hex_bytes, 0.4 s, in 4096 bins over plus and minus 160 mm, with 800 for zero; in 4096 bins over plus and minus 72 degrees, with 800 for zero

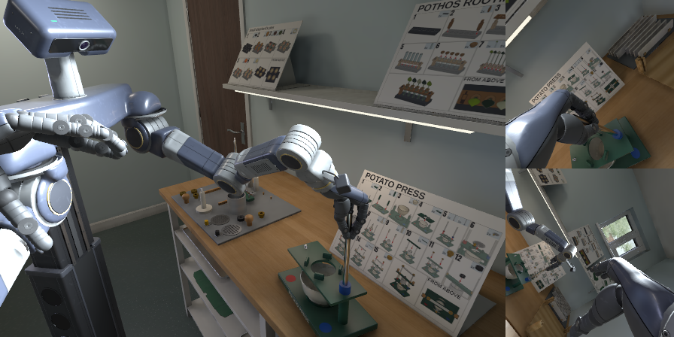R -195 137 306, 70 71 11, 49 -58 65, 96, tips 15 -12 123, 21 106 124, 4 106 125, -13 107 122, -28 104 102. L 186 392 589, 0 100 0, -94 0 -35, 0, tips 18 -41 124, 23 -50 124, 6 -60 126, -10 -40 61, -21 -39 55. Base. Camera 675, -2 37 93, 100 6 0

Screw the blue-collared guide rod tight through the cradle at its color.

8128167FC8008008000008008008008008008008008008008008008008008008007E480580A8007F6D91FFF8007E57FE7EC8347F28008008008027F17DF7F27F77DB800800800
